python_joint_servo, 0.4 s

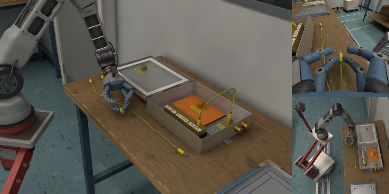R joints 45 36 127 -68 68 -106, 395 -414 57, -77 -44 -46, -49 87 -1, 30, tips 18 -23 130, 18 23 131, -18 12 147, -18 -11 147. Torso joints 404. Base. Camera -618 -659 758, 84 12 -54, 15 -99 2
arm.servo_j([0.784, 0.634, 2.218, -1.179, 1.190, -1.856])
arm.gripper.move(0.030)
arm.move_thumb(0.018, -0.023, 0.130)
arm.move_index(0.018, 0.023, 0.131)
arm.move_middle(-0.018, 0.012, 0.147)
arm.move_ring(-0.018, -0.011, 0.147)
torso.move(0.404)
base.move(0.000, 0.000, 0.000)

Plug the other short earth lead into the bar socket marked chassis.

arm.servo_j([0.965, 0.346, 2.196, -0.962, 1.155, -2.194])
arm.move_middle(-0.018, -0.006, 0.139)
arm.move_ring(-0.018, 0.008, 0.139)
